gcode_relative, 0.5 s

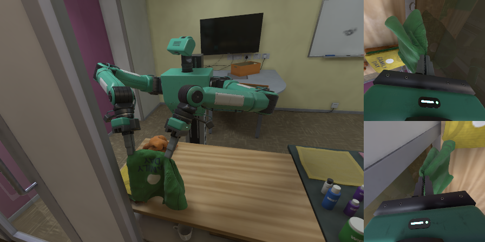R 773 -26 1080, 47 28 -84, -87 -1 -49, 5. L 771 120 1091, 50 -29 -82, 85 0 52, 2. Base. Camera 1183 315 1458, -83 -28 -48, -28 96 -7

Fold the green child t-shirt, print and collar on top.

T1 G91 G1 X8.0 Y60.9 Z-18.4 A0.0 B0.0 C0.0 S0.0
T2 G91 G1 X8.4 Y60.6 Z-18.4 A0.0 B0.0 C0.0 S0.0
